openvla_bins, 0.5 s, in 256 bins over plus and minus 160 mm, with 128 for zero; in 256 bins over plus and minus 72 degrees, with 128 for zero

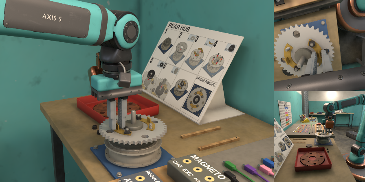R -47 77 816, -1 95 32, -88 14 -45, 13. Base. Camera 438, 0 -95 -32

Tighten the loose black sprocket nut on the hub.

128 128 128 128 128 127 1 128 128 128
